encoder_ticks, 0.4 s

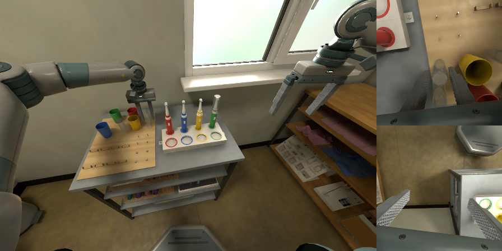R joints 110 65 -85 112 -73 108 -129, 498 -388 1039, 0 0 -100, 0 100 0, 128. L joints 101 34 -107 87 -80 80 -119, 678 218 859, 0 0 -100, -18 98 0, 42. Torso joints 595. Base. Camera 137 -2 1324, 71 -1 -70, -2 -100 0
3302,2784,1082,3326,1222,3276,579,128,3198,2436,832,3036,1132,2959,692,42,595,0,0,2048

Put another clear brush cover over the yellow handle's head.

3302,2784,1082,3326,1222,3276,579,128,3204,2435,835,3035,1137,2966,692,27,595,0,0,2048
